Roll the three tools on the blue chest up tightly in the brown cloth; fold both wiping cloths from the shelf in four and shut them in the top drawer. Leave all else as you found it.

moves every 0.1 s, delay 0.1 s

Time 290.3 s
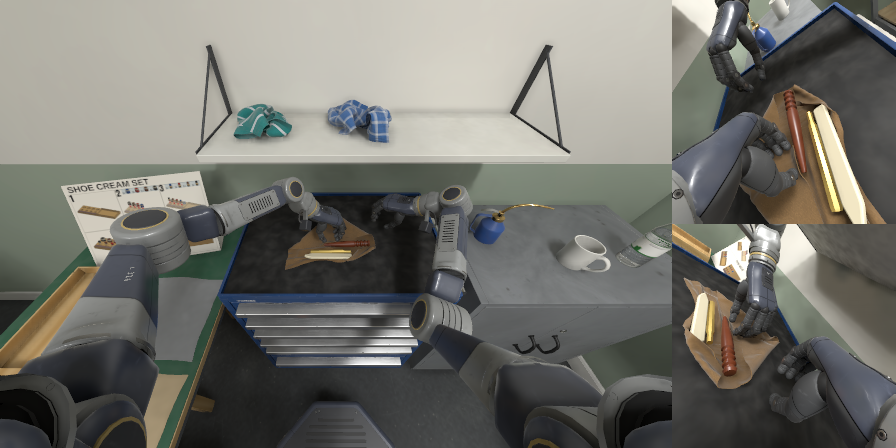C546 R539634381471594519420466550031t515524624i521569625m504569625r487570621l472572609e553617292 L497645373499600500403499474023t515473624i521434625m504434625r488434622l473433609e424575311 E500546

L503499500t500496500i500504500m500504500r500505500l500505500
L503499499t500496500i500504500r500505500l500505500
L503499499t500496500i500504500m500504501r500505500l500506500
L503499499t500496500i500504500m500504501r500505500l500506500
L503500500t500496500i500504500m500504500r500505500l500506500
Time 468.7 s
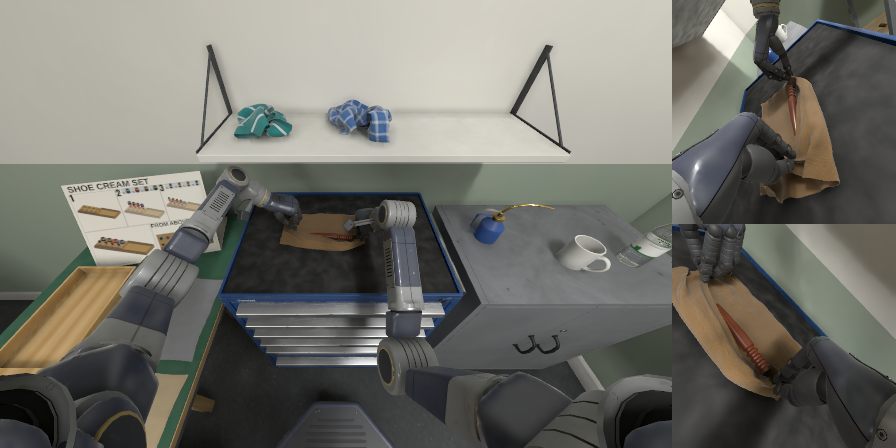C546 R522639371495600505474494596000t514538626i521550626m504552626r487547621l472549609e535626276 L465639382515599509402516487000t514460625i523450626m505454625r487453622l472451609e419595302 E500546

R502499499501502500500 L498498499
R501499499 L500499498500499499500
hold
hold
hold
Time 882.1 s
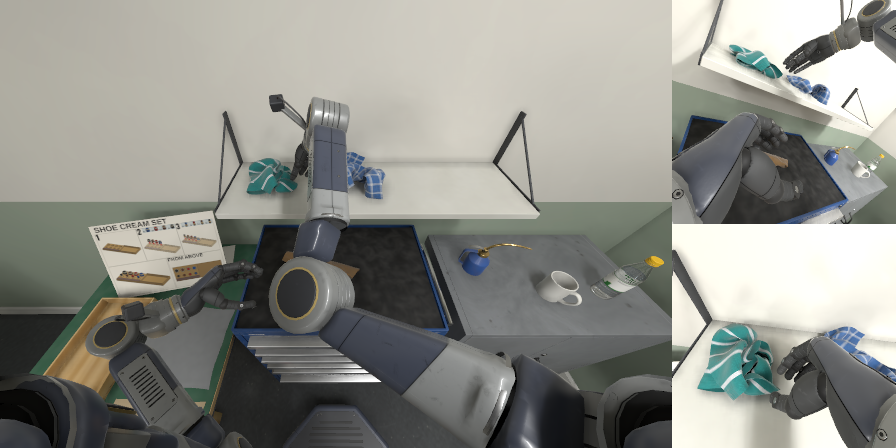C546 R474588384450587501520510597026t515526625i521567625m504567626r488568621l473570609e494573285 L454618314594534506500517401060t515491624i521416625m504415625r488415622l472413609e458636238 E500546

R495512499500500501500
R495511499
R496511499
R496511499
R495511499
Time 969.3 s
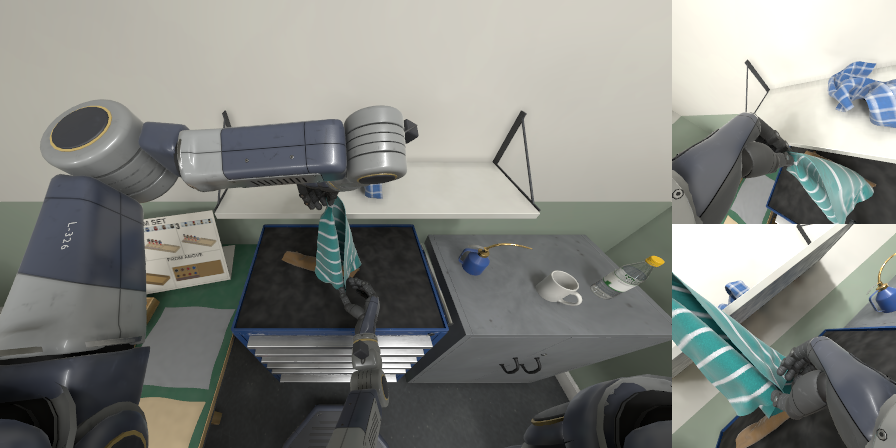C546 R510646329441514579578483561022t515529624i521565625m504566625r487566622l472568609e491597222 L498577342502598520564514424000t516454625i520443627m505450625r488453622l472452609e437535311 E500546

R504499500
R503499501
hold
hold
hold
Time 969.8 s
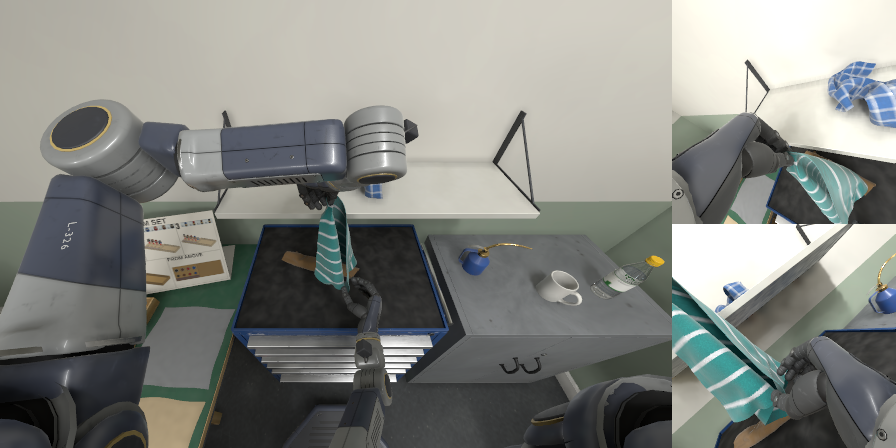C546 R512646329441514579577482561022t515529624i521565625m504566625r487566622l472568609e491598222 L498577342502598520564514424000t516454625i520443627m505450625r488453622l472452609e437535311 E500546

hold
hold
hold
hold
hold
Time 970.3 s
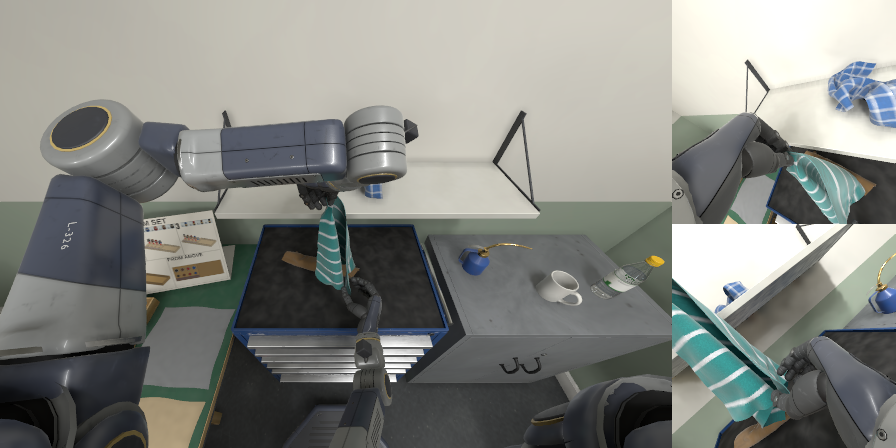C546 R512646329441514579578483561022t515529624i521565625m504566625r487566622l472568609e491598222 L498577342502598520564514424000t516454625i520443627m505450625r488453622l472452609e437535311 E500546

hold
hold
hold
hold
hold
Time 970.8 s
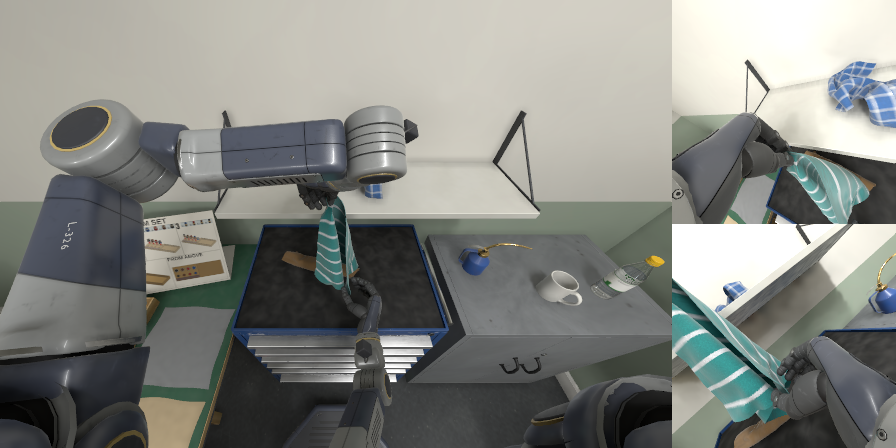C546 R512646329441514579578483561022t515529624i521565625m504566625r487566622l472568609e491598222 L498577342502598520564514424000t516454625i520443627m505450625r488453622l472452609e437535311 E500546

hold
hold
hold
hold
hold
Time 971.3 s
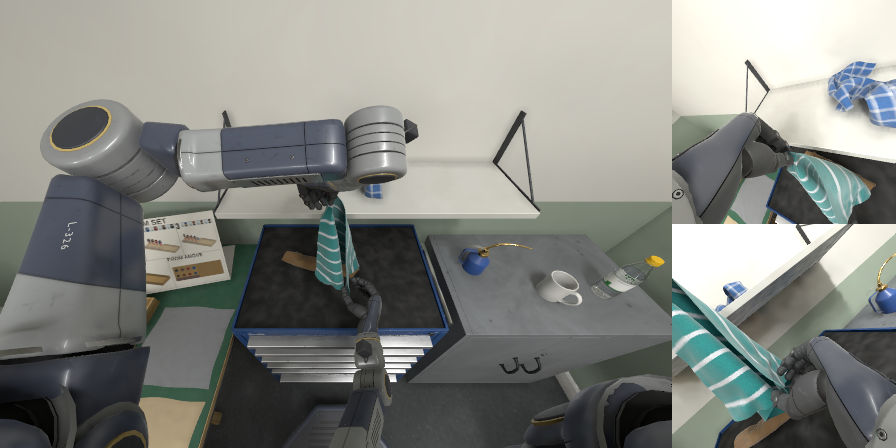C546 R512646329441514579578483561022t515529624i521565625m504566625r487566622l472568609e491598222 L498577342502598520564514424000t516454625i520443627m505450625r488453622l472452609e437535311 E500546

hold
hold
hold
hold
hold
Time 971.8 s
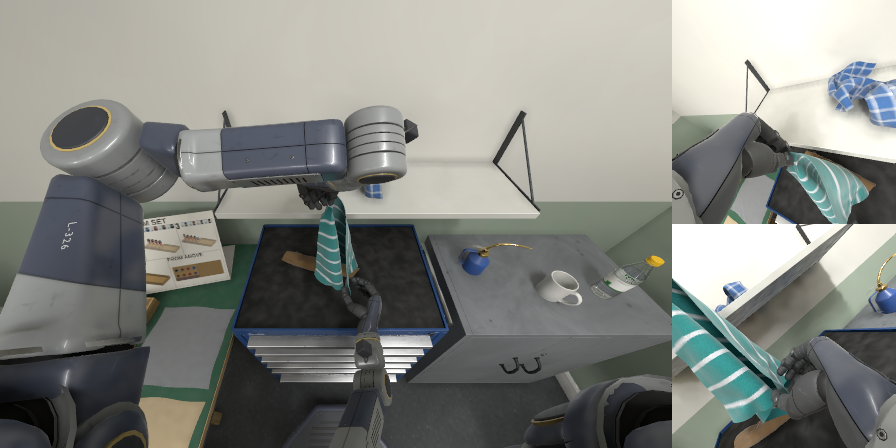C546 R512646329441514579578483561022t515529624i521565625m504566625r487566622l472568609e491598222 L498577342502598520564514424000t516454625i520443627m505450625r488453622l472452609e437535311 E500546

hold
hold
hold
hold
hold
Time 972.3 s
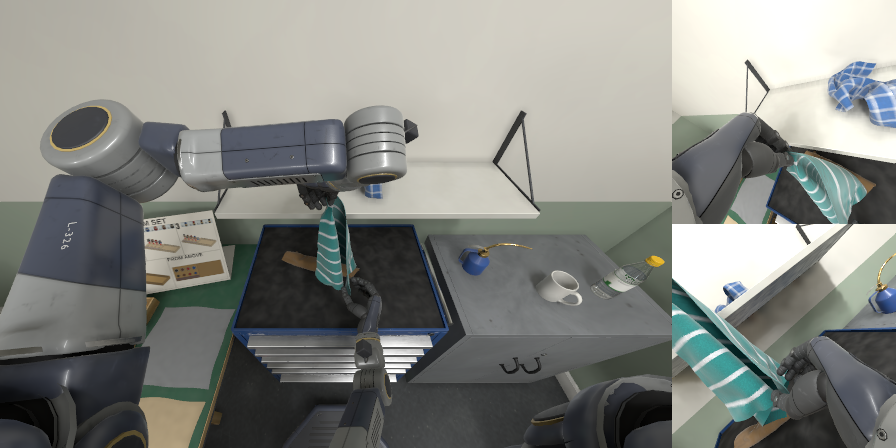C546 R512646329441514579578483561022t515529624i521565625m504566625r487566622l472568609e491598222 L498577342502598520564514424000t516454625i520443627m505450625r488453622l472452609e437535311 E500546

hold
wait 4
R500500498t500502500i500499500m500498500r500497500l500497500
R499500497t500504500i500496500m500495500r500494500l500494500
R499500497t500504500
R499500497t500504500i500496500m500495500r500494500l501494500
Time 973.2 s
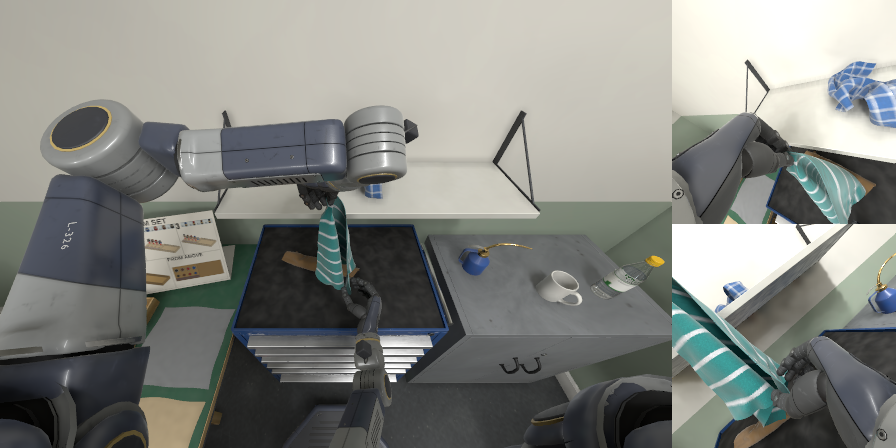C546 R511646329441514579578483561017t515531624i521563625m504563625r487562622l472564609e491598222 L498577342502598520564514424000t516454625i520443627m505450625r488453622l472452609e437535311 E500546

R499500497t500503500i500496500m500495500r500494500l501494500
R499499497t500503500i500496500m500495500r500494500l500494500
Rt500503500i500496500m500495500r500494500l500494500
Rt500503500i500496500m500495500r500494500l500494500
R501500499t500504500i500496500m500495500r500494500l500494500
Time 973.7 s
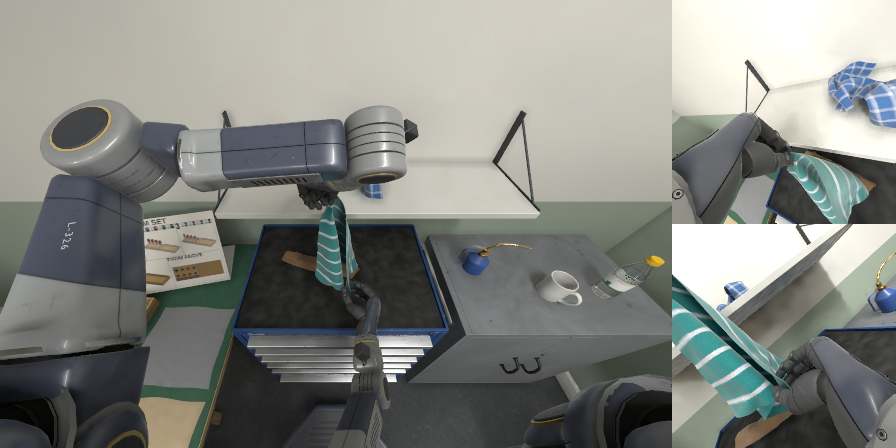C546 R511646328441514579578483561006t515536624i521557625m504555625r487553622l472555610e491597221 L498577342502598520564514424000t516454625i520443627m505450625r488453622l472452609e437535311 E500546

Rt500504500i500496500m500495500r500495499l500495500
Rt500504500i500495500m500495500
Rt500504500i500495500m500495500
Rt500505500i500494499
Rt500506499i500494498
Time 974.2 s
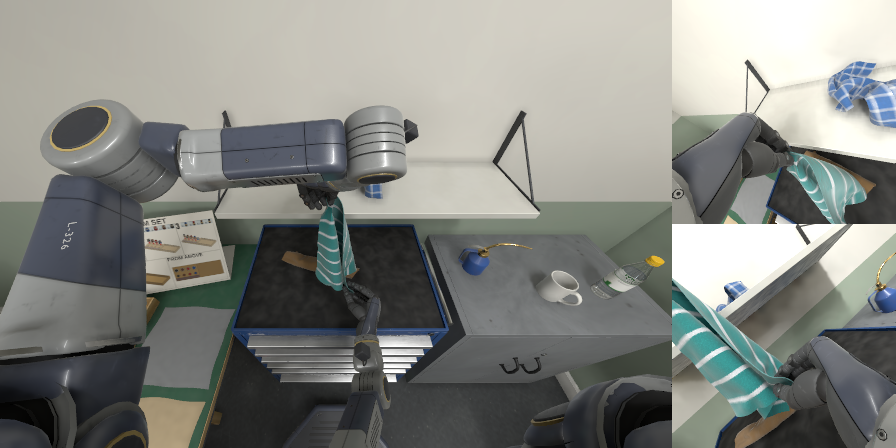C546 R511646328441514579578483561000t515539625i521552626m504549626r487547621l472549610e491597221 L498577342502598520564514424000t516454625i520443627m505450625r488453622l472452609e437535311 E500546

Rt500506500i500496499
Rt501511497i499493498m501496498
Rt502519493i499489496m501493497
Rt502525489i498484494m501492496
hold
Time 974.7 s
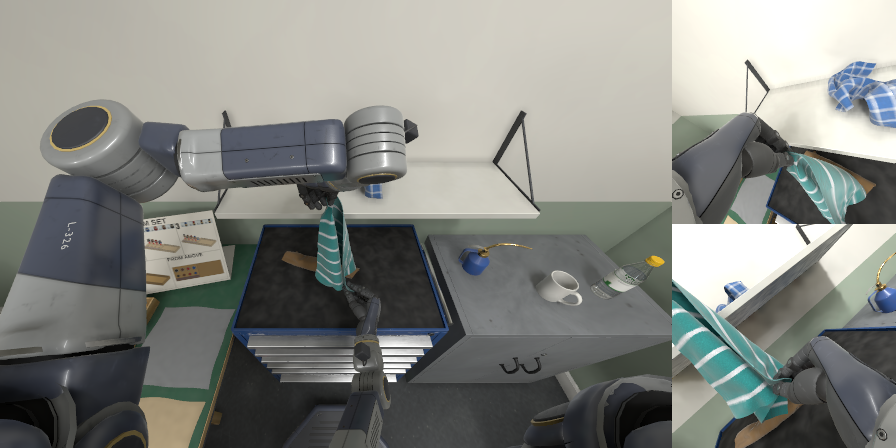C546 R511646328441514579578483561000t515540626i522550626m504548626r487547621l472549610e491597221 L498577342502598520564514424000t516454625i520443627m505450625r488453622l472452609e437535311 E500546

Rm501493496
hold
hold
hold
hold
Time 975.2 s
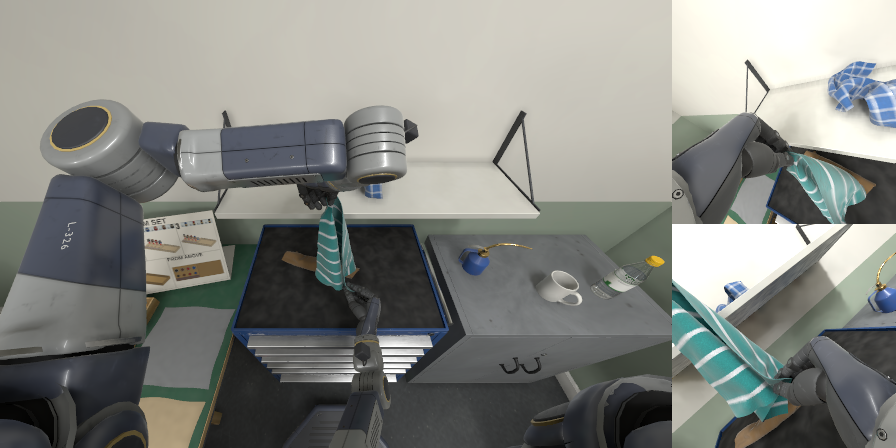C546 R511646328441514579578483561000t515540625i521550626m504547626r487547621l472549610e491597221 L498577342502598520564514424000t516454625i520443627m505450625r488453622l472452609e437535311 E500546

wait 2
R502499498499500500500
R504498498499500499500 L500499498501501500500
R506496498499499497500 L499500497501502499500
R509495497499498496500e500500501 L498500496501503499500
R512494497499498495500e498498505 L496500494501503500500
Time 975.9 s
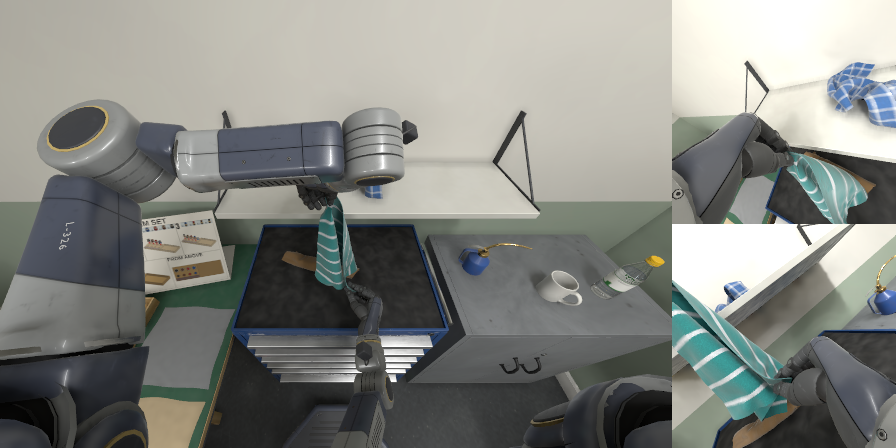C546 R513645328440517578576481562000t515540625i521550626m504547626r487547621l472549610e491597221 L497578342503598520562514423000t516454625i520443627m505450625r488453622l472452609e435535310 E500546

R514493497498497494500e500500502 L494500494502504500500
R514492496498496492500e500501501 L492502494502505500500
R514491495498497492500e499500503 L491502493502505500500
R513490496498497492500e499500502 L490502493502506500500
R512490496498496492500e499500503 L489502493502506500500
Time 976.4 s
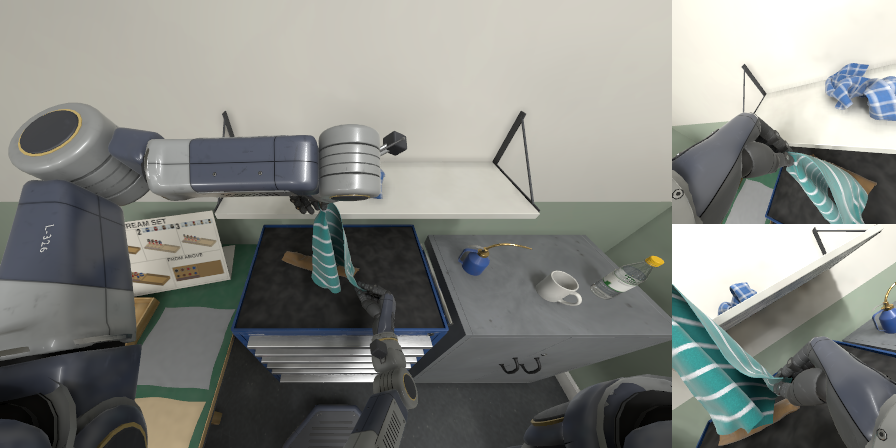C546 R520641326439528574569474567000t515541625i521550626m504547626r487547621l472549610e491597222 L493579339505597524555517418000t516454625i520443627m505450625r488453622l472452609e427535309 E500546

R511490496497496492500e501501501 L489503492502505500500
R510490497497496492500e501502498 L489503492502505500500
R509489497498496492500e499501502 L489503493502505500500
R508488497498497492500e499500502 L489504493502506500500
R507488497498497492500e501501498 L488505493502506500500e479511493
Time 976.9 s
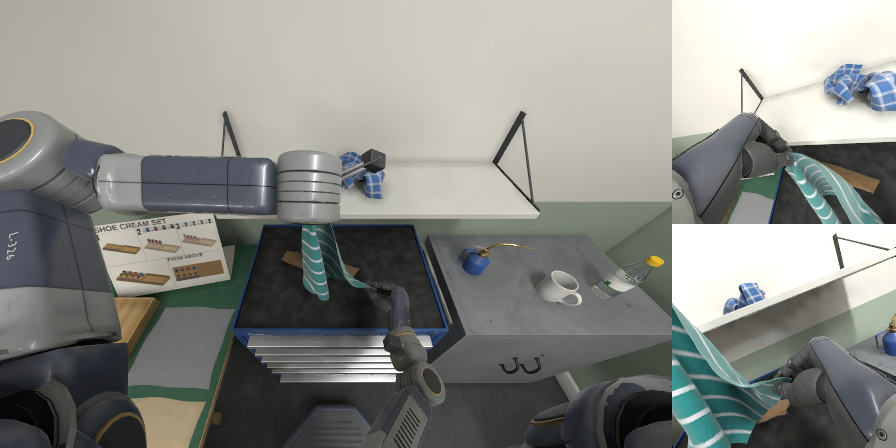C546 R525636324439541568559467573000t515541625i521551626m504547626r487547621l472549610e491597222 L487580336508596527546520414000t516454625i520443627m505450625r488453622l472452609e417537305 E500546

R506487497498496491500e503503497 L487504493502505499500e478512493
R505487497498496491500e502502498 L487504493502505499500
R504487497498496492500e498498504 L487505493502505500500
R503486497498496492500e497497505 L486505492502505500500e478515489
R503486498498497492500 L486505493502506500500e477519487
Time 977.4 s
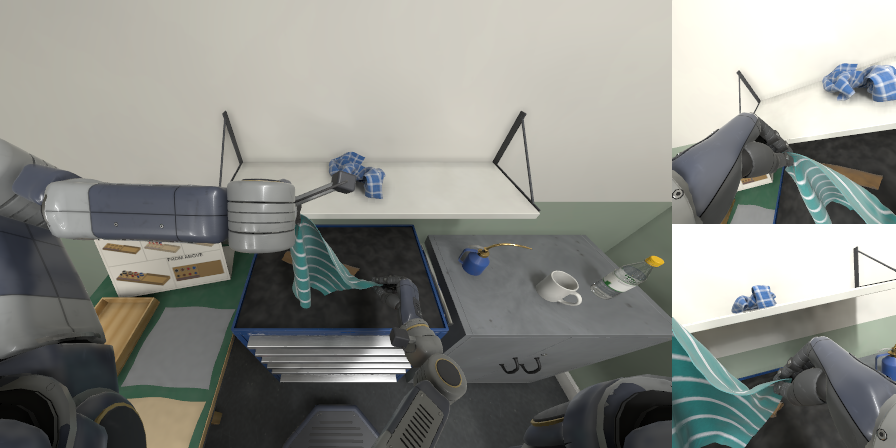C546 R528630323442554561548462579000t515541625i521551626m504547626r487547621l472549610e491597222 L479584333511595530537524410000t516454625i520443627m505450625r488453622l472452609e405544299 E500546

R501486498498497492500 L486505493502506500500e476514483
R500485498497496492500 L486505493502505500500e476508480
R499485498497496492500 L486506493502505500500
R498485498498496492500 L486507493502506500500
R496485498498496492500 L485506493502506500500
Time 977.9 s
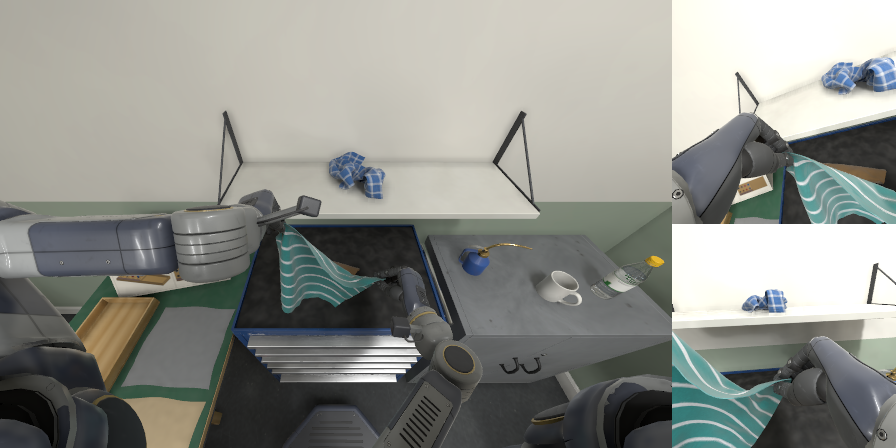C546 R528622323448566554536459584000t515541625i521551626m504547626r487547621l472549610e490596222 L471587330515594532527527408000t515454625i520444627m505450625r488453622l472452609e391550288 E500546

R496485498498496492500 L484506493503505500500
R496484498498496492500e500500499 L485507493503505500500
R495484498498496492500e500499500 L485507493502506500500
R493484498498496492500e498495500 L485507493502506499500
R492484499498497492500e500497498 L484507493502505499500
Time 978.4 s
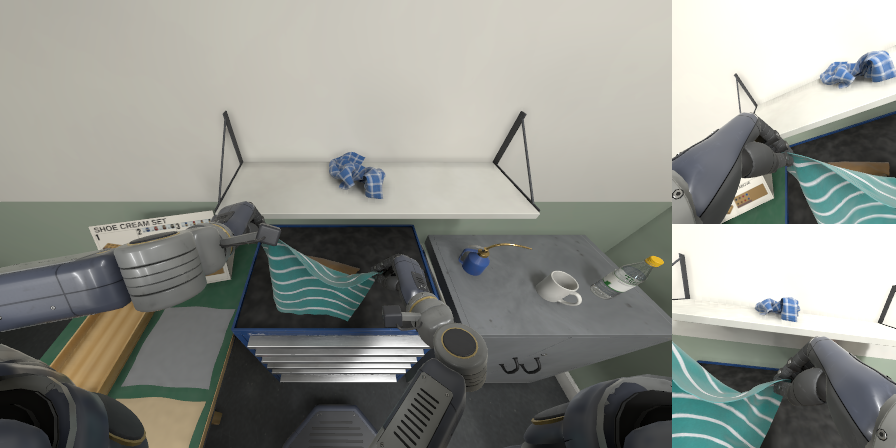C546 R525614322456576547522458588000t515541625i521551626m504547626r487547621l472549610e490594221 L462591327519592534517531406000t515454625i520444627m505450625r488453622l472452609e379560267 E500546

R491484499498497492500e503502496 L484507492502505500500
R490484498498496492500e504505497 L484507493502506500500
R490484498498496492500e503505499 L485507493502506500500
R489484499497497492500e503505501 L485508493502505500500
R489485499497497492500e503505502 L485507494502505500500
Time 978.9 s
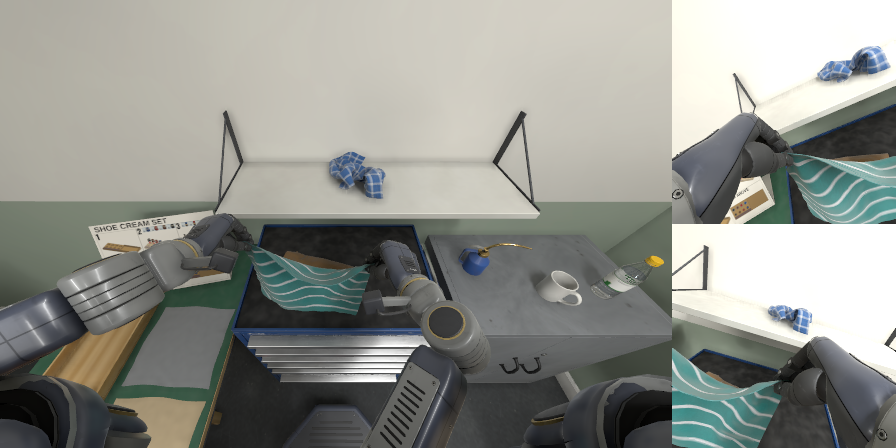C546 R519605322465584541510460591000t515541625i521551626m504547626r487547621l472549610e491596220 L452595324523591535507534406000t515454625i520444627m505449625r488453622l472452609e375567239 E500546

R489487499498497493500e503505503 L486506494502505500500
R491489499499497495500e501505504 L489506495502504500500e506492464
R493491499499498496500e501504504 L491504496501503499500e505487474
R496494499499498497500e501504504 L494502497e504490483
R499496499500499498500e503505503 L497501498501501500500e502495491
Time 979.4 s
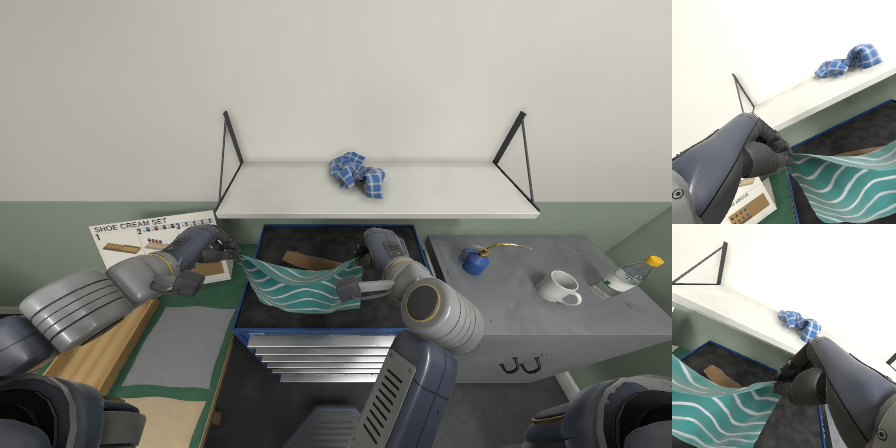C546 R514600322473589536501463593000t515541625i521551626m504547626r487547621l472549610e492599222 L445599322526590536501537407000t515454625i520444627m505449625r488453622l472452609e377565222 E500546

Re502504501
L501500499500500500500
R501500499
hold
hold
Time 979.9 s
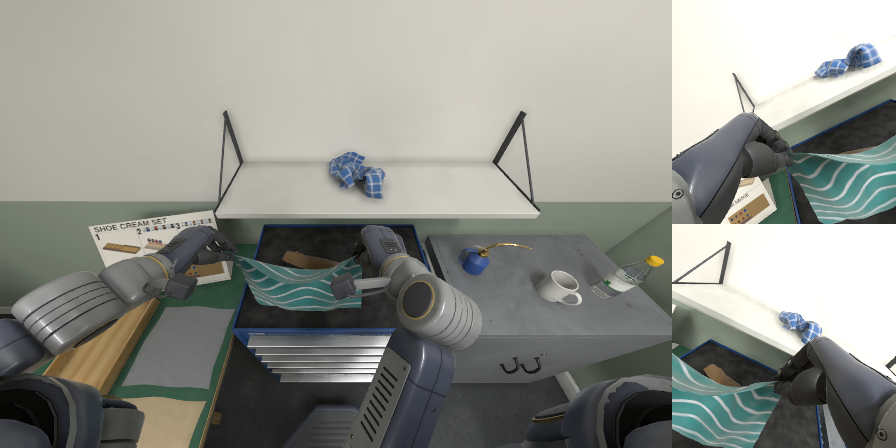C546 R513599322474589536500462593000t515541625i521551626m504547626r487547621l472549610e493600223 L445599322526589536500538407000t515454625i520444627m505449625r488453622l472452609e378564221 E500546

hold
L503499499
R502500499
hold
hold
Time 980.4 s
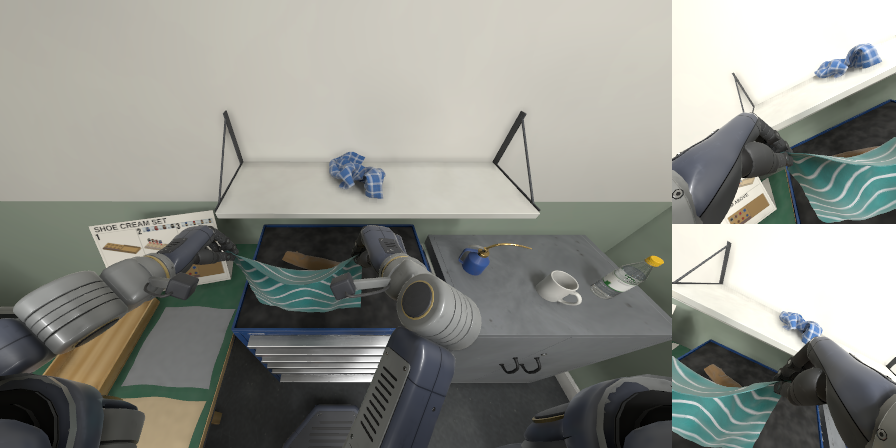C546 R513599322474589536500462593000t515541625i521551626m504547626r487547621l472549610e493600223 L445599322526589536500537407000t515454625i520444627m505449625r488453622l472452609e377564221 E500546

hold
hold
hold
hold
B496500500
B484500500
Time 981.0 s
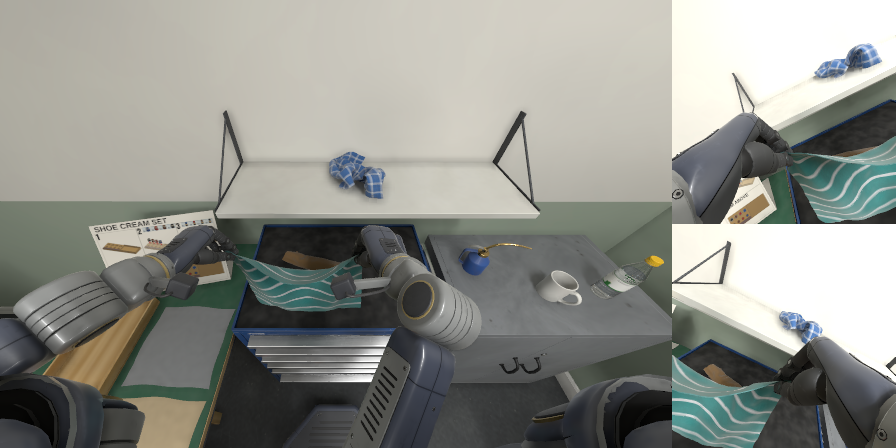C546 R513599322474589536500463593000t515541625i521551626m504547626r487547621l472549610e493600222 L445599322526589536500537407000t515454625i520444627m505449625r488453622l472452609e377564221 E500546

L502499496 B469500500
B458500501
B454500501
B459500501
B471500501
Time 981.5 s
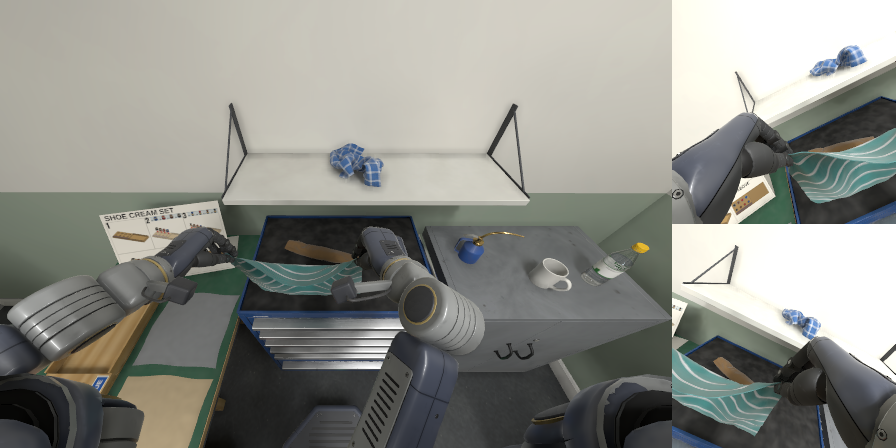C546 R513598321474589537500462592000t515541625i521551626m504547626r487547621l472549610e493600221 L445598321526589537500538408000t515454625i520444627m505449625r488453622l472452609e378564219 E500546

L501503511 B487500500
R502505515498500500500
hold
hold
hold
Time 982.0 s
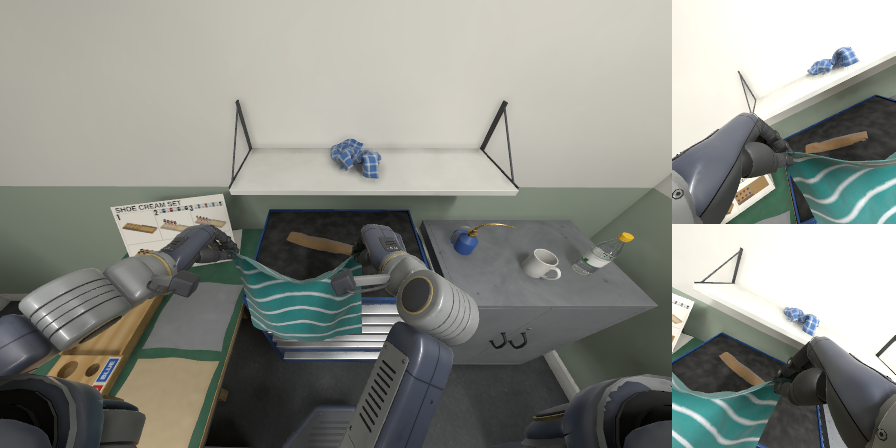C546 R514600322474590535500464593000t515541625i521551626m504547626r487547621l472549610e492600221 L445600322526590536500537407000t515454625i520444627m505449625r488453622l472452609e377564220 E500546

hold
hold
hold
hold
hold
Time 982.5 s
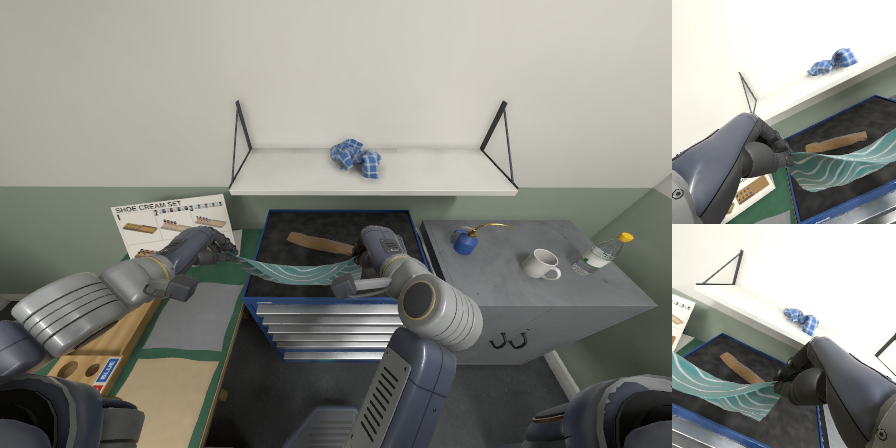C546 R514599322474589536500463593000t515541625i521551626m504547626r487547621l472549610e492600225 L445599322526589537500538407000t515454625i520444627m505449625r488453622l472452609e377565223 E500546

hold
hold
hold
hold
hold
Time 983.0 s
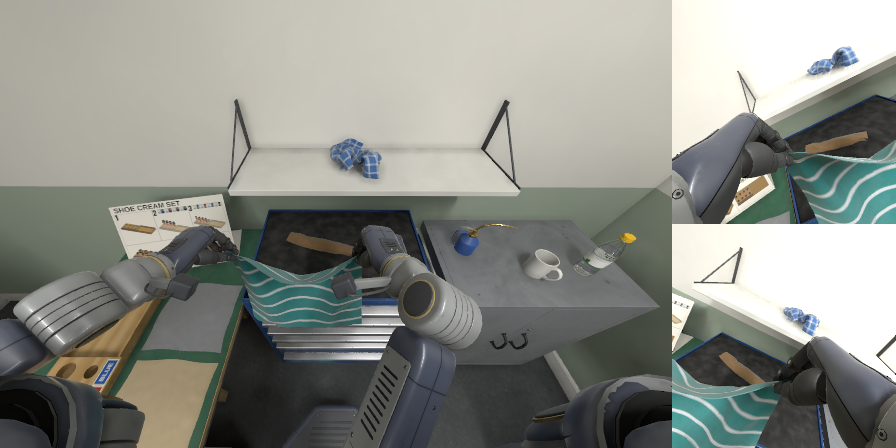C546 R514599322474590536500463593000t515541625i521551626m504547626r487547621l472549610e492600223 L445599321526589536500538407000t515454625i520444627m505449625r488453622l472452609e377564221 E500546

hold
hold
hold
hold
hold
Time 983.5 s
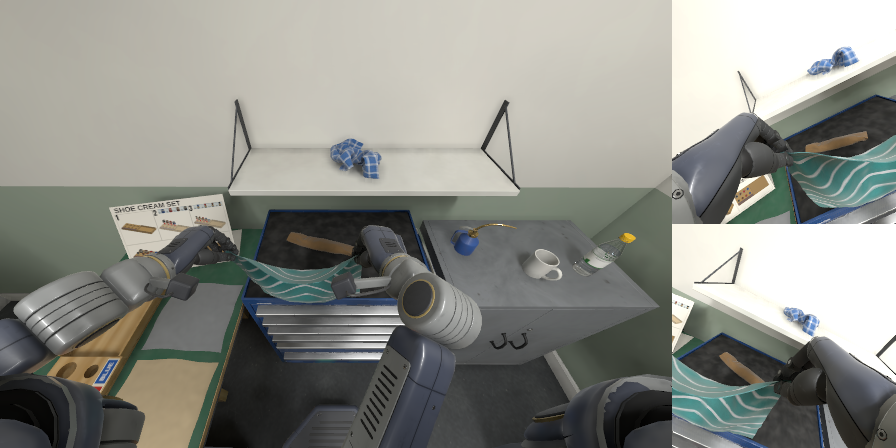C546 R514599322474590536500463593000t515541625i521551626m504547626r487547621l472549610e492600223 L445599321526589536500537407000t515454625i520444627m505449625r488453622l472452609e377564221 E500546

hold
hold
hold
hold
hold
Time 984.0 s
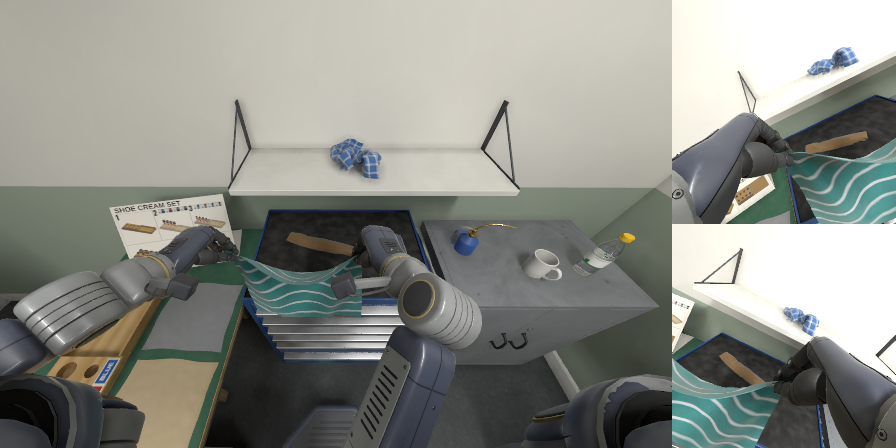C546 R514599322474590536500463593000t515541625i521551626m504547626r487547621l472549610e492600223 L445599322526589536500538407000t515454625i520444627m505449625r488453622l472452609e377564221 E500546

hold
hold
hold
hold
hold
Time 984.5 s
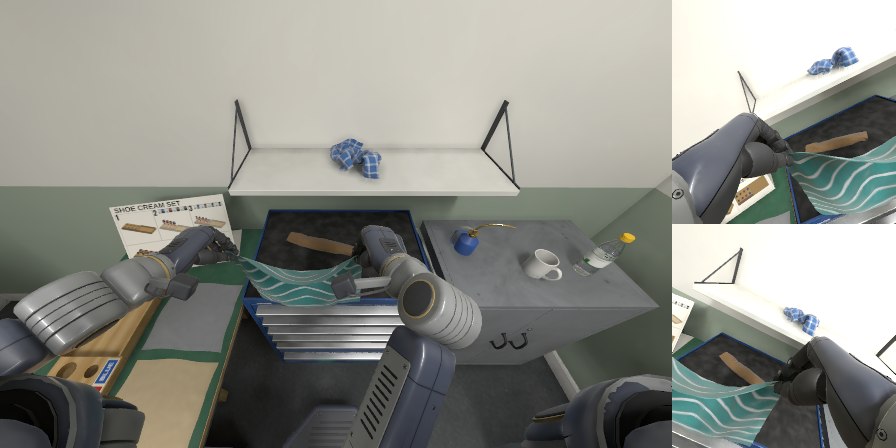C546 R514599322474590536500463593000t515541625i521551626m504547626r487547621l472549610e492600223 L445599322526589536500538407000t515454625i520444627m505449625r488453622l472452609e377564221 E500546

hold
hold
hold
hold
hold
